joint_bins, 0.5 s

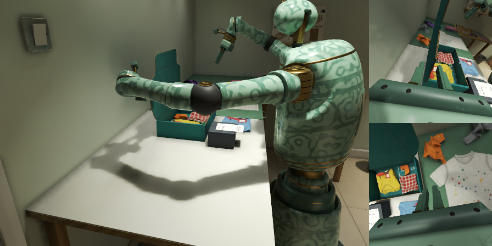R joints 127 58 -82 114 130 -112 81, 527 -257 1079, 43 8 -90, 20 -98 1, 11. L joints 100 51 -82 63 -53 84 -103, 649 247 1005, 16 -91 -37, -98 -18 1, 30. Torso joints 210. Base. Camera 91 1106 1266, 40 -84 -37, -91 -42 0

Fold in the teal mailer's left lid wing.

141 102 134 115 117 130 141 33 125 127 129 133 129 119 133 50 128 128 128 128
